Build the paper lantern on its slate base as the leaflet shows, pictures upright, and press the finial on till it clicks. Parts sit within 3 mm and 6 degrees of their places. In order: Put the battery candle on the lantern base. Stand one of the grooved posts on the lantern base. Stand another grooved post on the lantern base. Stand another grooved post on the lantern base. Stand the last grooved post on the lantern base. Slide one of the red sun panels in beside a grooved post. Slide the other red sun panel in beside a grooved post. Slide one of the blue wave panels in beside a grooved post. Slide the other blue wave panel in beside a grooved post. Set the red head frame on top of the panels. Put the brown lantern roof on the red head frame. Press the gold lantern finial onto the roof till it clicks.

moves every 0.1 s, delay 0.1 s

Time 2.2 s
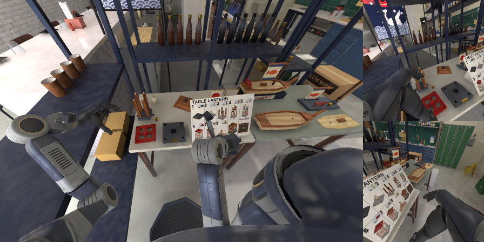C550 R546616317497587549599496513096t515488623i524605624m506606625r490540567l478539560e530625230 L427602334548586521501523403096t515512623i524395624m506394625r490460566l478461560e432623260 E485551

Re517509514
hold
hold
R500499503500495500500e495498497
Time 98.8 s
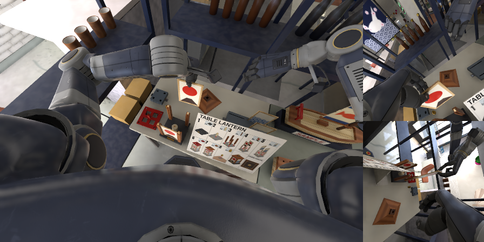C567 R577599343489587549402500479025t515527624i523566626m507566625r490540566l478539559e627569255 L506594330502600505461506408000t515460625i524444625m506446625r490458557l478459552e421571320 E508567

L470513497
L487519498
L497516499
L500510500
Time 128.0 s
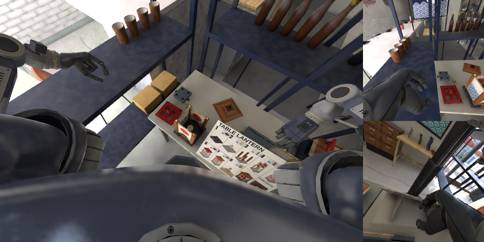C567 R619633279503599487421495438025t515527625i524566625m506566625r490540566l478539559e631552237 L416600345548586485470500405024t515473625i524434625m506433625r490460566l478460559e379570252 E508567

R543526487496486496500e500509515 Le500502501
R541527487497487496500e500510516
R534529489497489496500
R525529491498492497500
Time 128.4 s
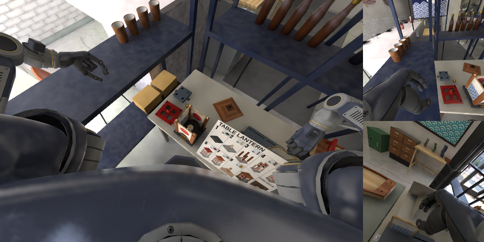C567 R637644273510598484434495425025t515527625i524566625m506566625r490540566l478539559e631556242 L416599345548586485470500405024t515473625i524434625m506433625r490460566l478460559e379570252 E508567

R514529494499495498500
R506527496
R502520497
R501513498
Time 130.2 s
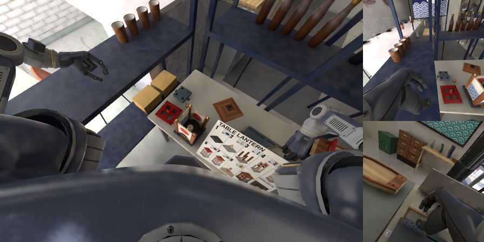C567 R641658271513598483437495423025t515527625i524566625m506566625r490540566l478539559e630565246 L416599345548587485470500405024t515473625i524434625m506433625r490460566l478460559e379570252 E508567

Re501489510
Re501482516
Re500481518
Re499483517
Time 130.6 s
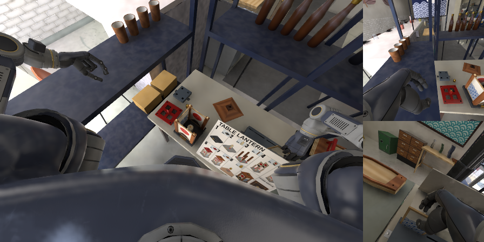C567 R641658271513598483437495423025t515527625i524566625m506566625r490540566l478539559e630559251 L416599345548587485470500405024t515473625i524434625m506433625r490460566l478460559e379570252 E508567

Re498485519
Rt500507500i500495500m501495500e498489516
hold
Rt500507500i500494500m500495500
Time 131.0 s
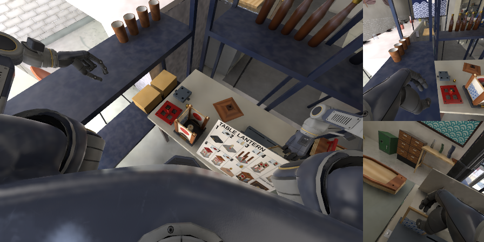C567 R641657271513598483437495423019t515530625i524564626m506564626r490540566l478539559e629553257 L416598345548587485470500405024t515473625i524434625m506433625r490460566l478460559e379569252 E508567

Rt500506500i500494500m500494500
Rt500506500i500494500m500494500
Rt500506500i500494500m500494500
Rt500506500i500494500m500494500
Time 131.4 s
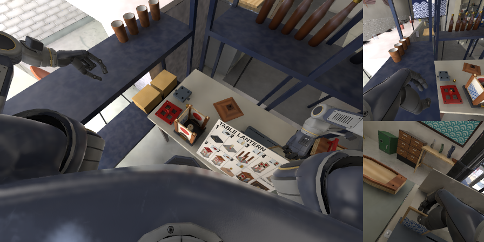C567 R641656271513598483437495423004t515538625i524556626m507557626r490540566l478539559e629553257 L416598345548587485470500405024t515473625i524434625m506433625r490460566l478460559e379569252 E508567

Rt500504499i500498499m500499499
Rt501509497i499497498m500498498r500500499l500500499
Rt501511496i498497498m499497498r500500497l501500497
R500497499i498495498m499496498e501501497 Le501500501
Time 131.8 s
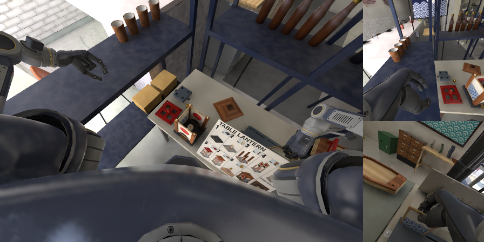C567 R641656271513598483437495423001t515540625i524556626m507556626r490541565l478539559e630553257 L416598345548586485470500405024t515473625i524434625m506433625r490460566l478460559e379569252 E508567

R500488499t501508497r500500497l501501497e502498491 Le500496500
R499480499500501500500r500500497e503494487
R498476499l500500498e503494485
R496472501500503500500r500500497l500500498e502492482
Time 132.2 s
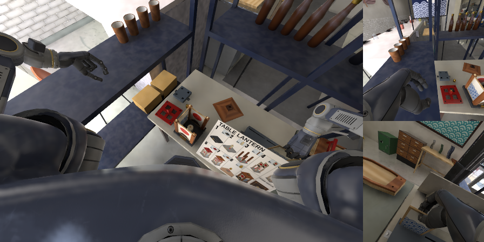C567 R640652271513598483436495423000t515540625i523555626m506555625r491541561l479540555e630552251 L416599345548586485470500405024t515473625i524434625m506433625r490460566l478460559e379569252 E508567

R491465504500508500500e502492481
R486457507500512500500e501485485
R484452508500514500500r499501499l500501499e499476488
R482451508500515500500e497472490
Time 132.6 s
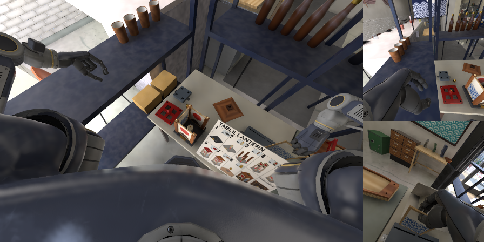C567 R636635274511598482427495432000t515540625i523555626m506555625r491540559l479540553e631544243 L416599345548587485470500405024t515473625i524434625m506433625r490460566l478460559e379569252 E508567

R481450509500515500500e496473491
R479451511500516501500r500501499l500500499e495475491
R475454513500516501500e496483491
R471459516500516501500e499496490
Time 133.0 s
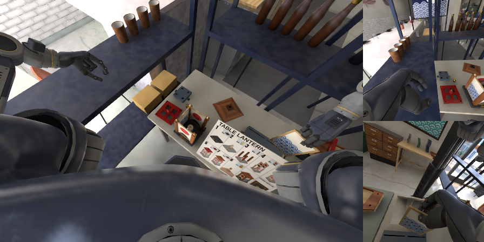C567 R627613279506598480413495451000t515540625i523555626m506555625r490542558l478541552e629533239 L416599345548586485470500405024t515473625i524434625m506433625r490460566l478460559e379569252 E508567

R467464520500516501500e501504493
R464470523500516500500e501504499
R461477526500515500500e501504506
R459481528500514501500e501503510
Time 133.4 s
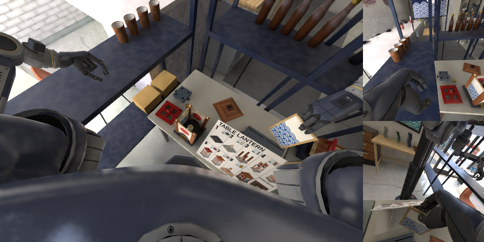C567 R611598288501598479404495473000t515540625i523555626m506555625r490542557l478541552e629534238 L416599345548587485470500405024t515473625i524434625m506433625r490460566l478460559e379569252 E508567

R457484528500514501500e502508512
R455487526500514500500e502509512
R454489523500515500500e501504510
R452490519501516501500e501506509
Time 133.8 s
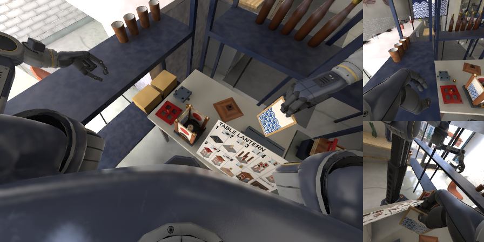C567 R592591300497598478400495494000t515540625i523555626m506555625r490542557l478541552e630536243 L416599345548586485470500405024t515473625i524434625m506433625r490460566l478460559e379569252 E508567

R449492514501516501500e501505506
R448494510501516500500e500500505
R447495506501516500500e500503507
R447497503501516501500e500503507
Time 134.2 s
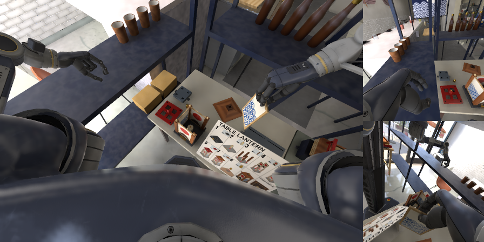C567 R569588307492598480402496518000t515540625i523555626m506555625r490542557l478541552e630537246 L416599345548587485470500405024t515473625i524434625m506433625r490460566l478460559e379569252 E508567

R447498501501517501500e499504511
R447501499501518500500e499503514
R447508496501519500500e498506519
R450514493501519500500e497505522
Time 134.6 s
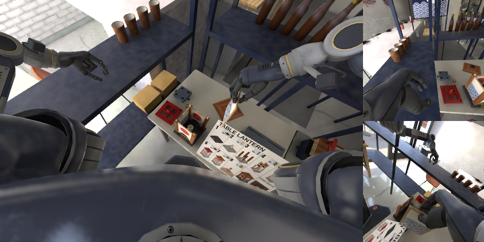C567 R545588307488598483409496542000t515540625i523555625m506555625r490542557l478541552e629538252 L416599345548587485470500405024t515473625i524434625m506433625r490460566l478460559e379569252 E508567

R455517491501518501500e495503525
R471513493501512501500e497501518
R489506496501505501500
Rt500508497
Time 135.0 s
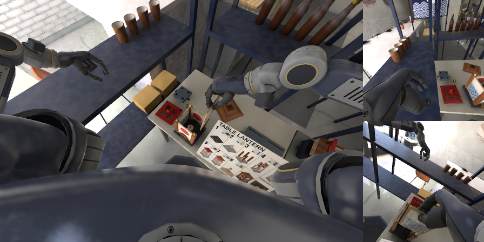C567 R529594305484598486420496560000t515540625i523555625m506555625r490542557l478541552e628538260 L416599345548586485470500405024t515473625i524434625m506433625r490460566l478460559e379569252 E508567

hold
hold
hold
hold
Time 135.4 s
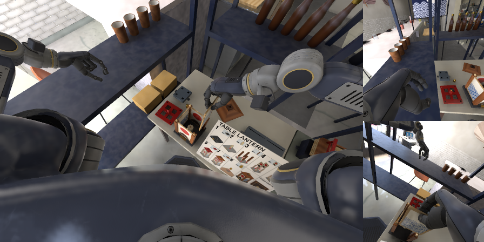C567 R529594305483598486421495561000t514540624i523555625m506555625r490542557l478541552e628538260 L416599345548586485470500405024t515473625i524434625m506433625r490460566l478460559e379569252 E508567

hold
hold
R500504498501501500500
R499508498
R499510497501502501500
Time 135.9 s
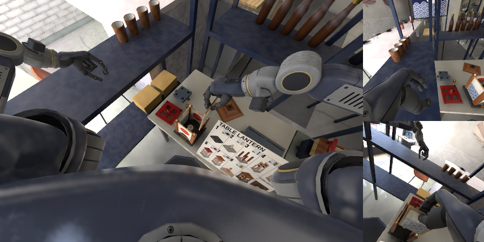C567 R529596305483598487421495561000t514540624i523555625m506555625r490542557l478541552e628538260 L416599345548586485470500405024t515473625i524434625m506433625r490460566l478460559e379569252 E508567

R498510497501502501500
R498510497501502500500
R498510498501502500500e500505504
R499509498501502500500e501511503
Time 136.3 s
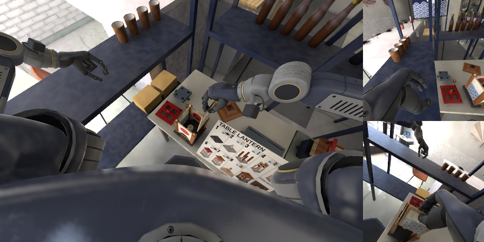C567 R528600304483598489423494564000t514540624i523555625m506555625r490542557l478541552e627539260 L416599345548586485470500405024t515473625i524434625m506433625r490460566l478460559e379569252 E508567

R499509497501502500500e500511503
R499510497501502500500
R498510498
R499509498500501501500
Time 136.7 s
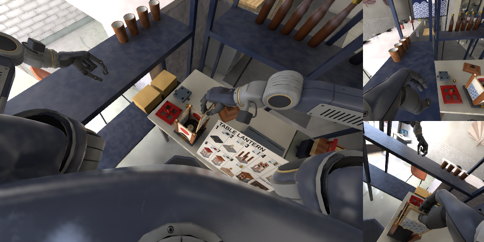C567 R527605304482598490425493566000t514540624i523555625m506555625r490542557l478541552e628543262 L416599345548586485470500405024t515473625i524434625m506433625r490460566l478460559e379569252 E508567

R500509498
R501506498
R501503499
R501501499
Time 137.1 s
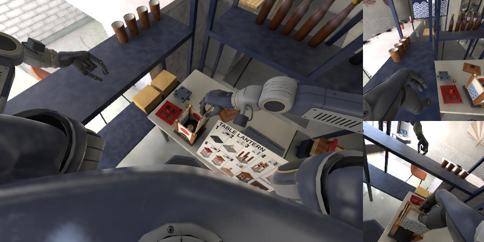C567 R527608303481598490425492566000t514540624i523555625m506555625r490542557l478541552e628545262 L416599345548586485470500405024t515473625i524434625m506433625r490460566l478460559e379569252 E508567

hold
hold
R500500499
R500501499
R501503499
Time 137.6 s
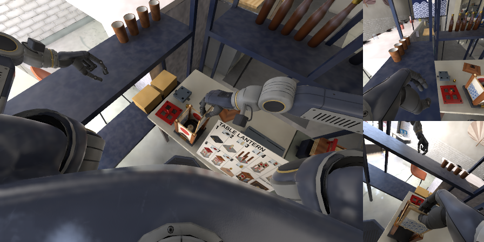C567 R527608304481598490425492566000t514540624i523555625m506555625r490542557l478541552e628545263 L416599345548586485470500405024t515473625i524434625m506433625r490460566l478460559e379569252 E508567

R501504499
R501504499
R501505499
R500504499
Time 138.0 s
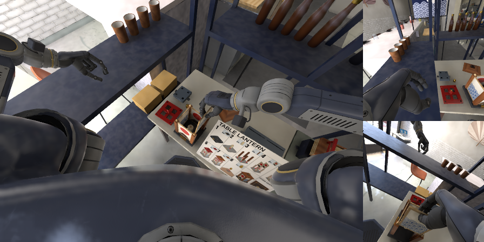C567 R527610304481598490425492566000t514540624i523555625m506555625r490542557l478541552e628547263 L416599345548586485470500405024t515473625i524434625m506433625r490460566l478460559e379569252 E508567

R500502498
R501501498
R501501499
hold
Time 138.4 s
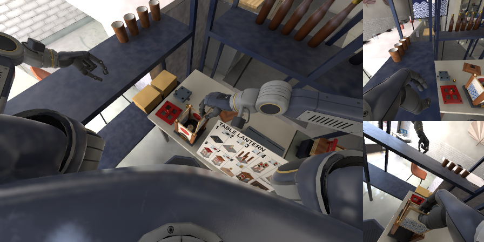C567 R527611303481598490425492566000t514540624i523555625m506555625r490542557l478541552e628547263 L416599345548586485470500405024t515473625i524434625m506433625r490460566l478460559e379569252 E508567

hold
hold
R500507498e499502503
R500515498t502508498i500496499e498507505
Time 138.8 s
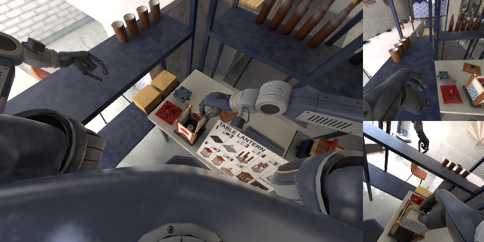C567 R527613304481598490425492566000t514540624i523555625m506555625r490542557l478541552e628548263 L416599345548586485470500405024t515473625i524434625m506433625r490460566l478460559e379569252 E508567

R501523498
R501530498501500500500
R501536499
R501540499
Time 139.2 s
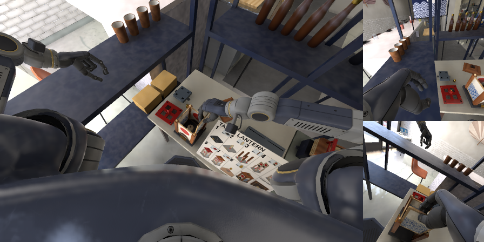C567 R527626303481598491425492566001t515539625i524555626m506555625r490542557l478541552e627558264 L416599345548586485470500405024t515473625i524434625m506433625r490460566l478460559e379569252 E508567

R501541499
R501540499
R500537498
R500533498
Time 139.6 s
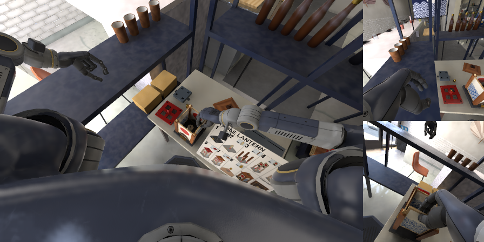C567 R527644303481598491425492566001t515539625i524555626m506555625r490542557l478541552e625573262 L416599345548586485470500405024t515473625i524434625m506433625r490460566l478460559e379569252 E508567

R501525499
R501516499
R501508499
R501504499
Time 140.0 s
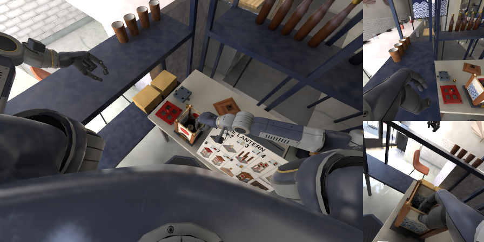C567 R527652303481598491425492566000t515539625i524555626m506555625r490542557l478541552e624578262 L416599345548586485470500405024t515473625i524434625m506433625r490460566l478460559e379569252 E508567

hold
hold
R500500498t501506498i499497499m500497499 L511503499501502502500t500504500i500496500m500496500
R500499498t500502500i500499500m500499500 L524508499502503505500t500512500i500488500m500488500
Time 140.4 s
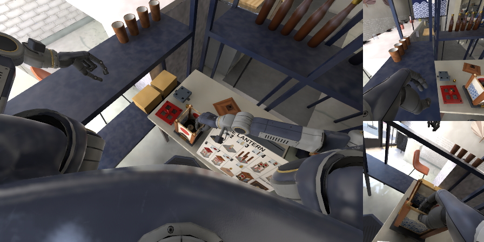C567 R527652303481598491425492566000t515540625i524555626m506555625r490542557l478541552e624578262 L418600345547587485469500405026t515474625i524433625m506432625r490460566l478460559e379569253 E508567

R501499499t500499500i500501500m500501500 L536513499503505509500
R501499499t500498500i500502500m500502500 L545517499504506511500e499496511
Rt500497500i500503500m500503500e500497504 L550520501505507511500e499494518
R500497499t500496500i500504500m500504500 L549523502505507510500e501496524
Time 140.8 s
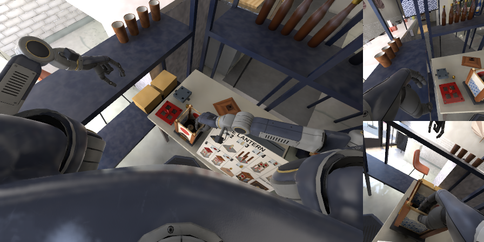C567 R527651303481598491425492566006t514537625i524557626m506558626r490542557l478541552e624577262 L436608346532594486460500408047t515484625i524422625m506421625r490460566l478460559e379568258 E508567

R501488500t500489500i500510500m500510500r500499504l500499503 L547526502505506510500
R503478500t501491500m500507500 L545529501505506509500
R507470502499502500500 L542533501505506508500
R512465505499504501500m500501500r500500502l500500502 L539537501505505508500e510511532
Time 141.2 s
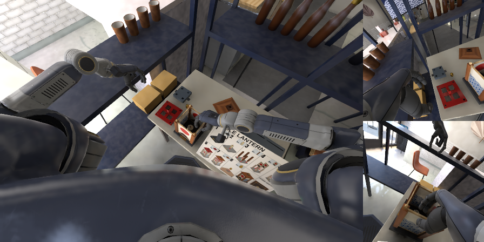C567 R528643304481598491426492567024t515527625i524566626m506566626r490541561l478540555e626570263 L455622347517598490452500412048t515485625i524422625m506421625r490460566l478460559e381570271 E508567

R521463510497508502500i499500500r500500502 L533541501505504507500e513517528
R530464515496512503500r500500502l501500502 L527545501504503505500e515524521
R538468515495515504500r500500502e506448478 L521548501503502504500
R544474512495515504500r500500502l500500502e506468463 L519549500503502504500
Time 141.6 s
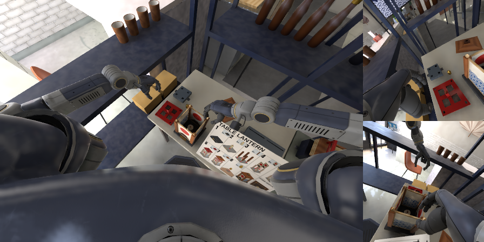C567 R541628310476596489439494579025t515527625i523567626m506566626r490541564l479540557e629548257 L467641348508600495447500415048t515485625i524422625m506421625r490460566l478460559e387579280 E508567

R549480509495515505500r500500502l500500502e507493449 L518549500503502504500
R551484506495515506500 L518549501503502504500
R552487507496515506500r500499501 L518548501502502503500
R551489509496516505500l501499501 L517544500502502503500
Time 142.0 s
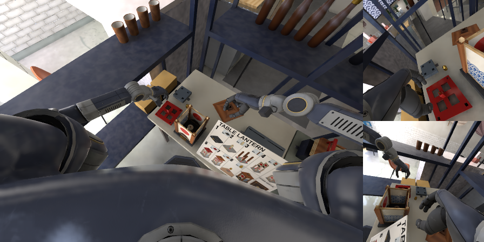C567 R562620314466593489459495591025t515527625i523567626m506566626r490541566l478540559e631549234 L475663350503600498444500417048t515485625i524422625m506421625r490460566l478460559e397593284 E508567

R551490511496516506500e497507472 L512533501502502502500
R551492511496516506500 L507522501502501501500
R548495509497516506500 L503511500
R544499506498515506500e497508488 L501504499501500501500
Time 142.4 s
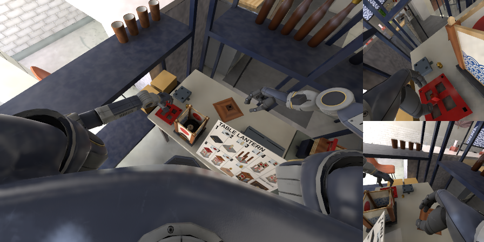C567 R584616319455589494483498599025t515527625i523567626m506566626r490540566l479539560e629553223 L479674350501600500443500418048t515485625i524422625m506421625r490460566l478460559e402600284 E508567

R534501503498512504500e498505493 L500501499
R521501501498508502500e499504497 L500500499500500500500
R509500501e500501499
R502499500500501500500e500501500
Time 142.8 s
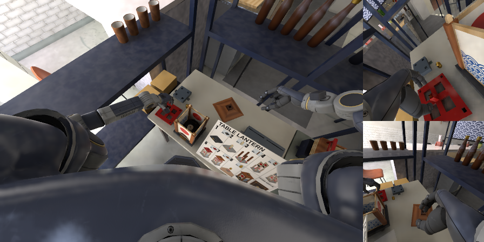C567 R595617321450587498496500600025t515527625i523567626m506566626r490540566l479539560e628555221 L479675350500600500443500418048t515485625i524422625m506421625r490460566l478460559e403601284 E508567

Re500500500
hold
R499500499
L499501499t500495500i500504500m500504500
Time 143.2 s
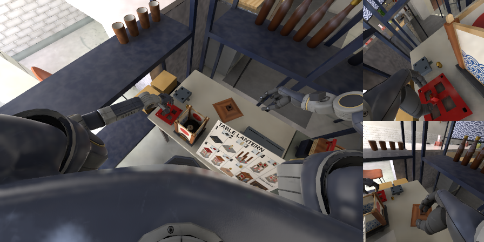C567 R595618321450587498496500600025t515527625i523567626m506566626r490540566l479539560e629556220 L479676350500600500443500418048t515485625i524422625m506421625r490460566l478460559e403601284 E508567

L499507499t500494500i500505500
L499514499i500505500m500504500
L499519499t500495500i500505500m500504500
L499521499i500504500m500504500
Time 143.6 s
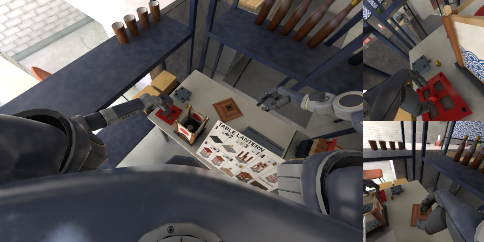C567 R595618321450587498496500600025t515527625i523567626m506566626r490540566l479539560e629556220 L479681350500600500443500418036t515478625i524428625m506427625r490460566l478460559e405603284 E508567

L499520499t499500500i499500500m500501500
L500516499t500496499i500502500m500502500r500500499
L500508499t500499500i500501500m500502500r500499500
L499502499t500496500i500502500m500501500
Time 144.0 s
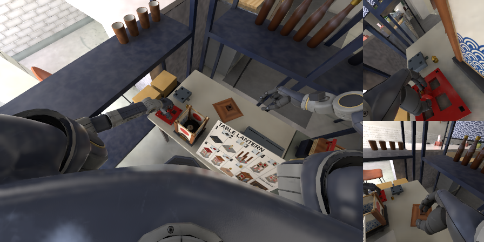C567 R595618321450587498496500600025t515527625i523567626m506566626r490540566l479539560e628556220 L479688350500600500443500418030t515475624i524430625m506430625r490460566l478460559e408606283 E508567

Lt500501500m500501500r500500501
hold
Lt500496500i500504500m500503500
L499499500t500496500i500505500m500504500
Lt500496500i500505500m500504500
